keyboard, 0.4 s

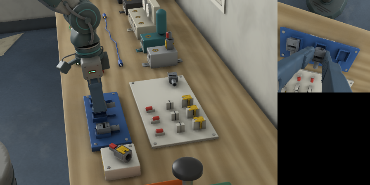R -136 625 1007, 7 100 3, -17 -1 98, 25. Base. Camera 681, -2 51 86, 100 5 0

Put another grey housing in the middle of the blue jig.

> f3 q1 x25
